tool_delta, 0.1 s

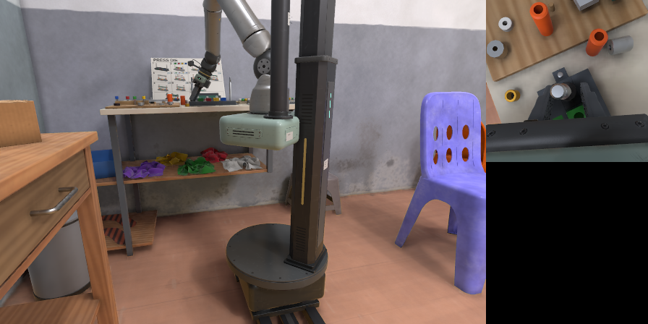R -254 37 1415, -48 87 6, 12 0 99, 39. Base. Camera 876, 0 26 97, 100 1 0

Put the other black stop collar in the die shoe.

R506500489
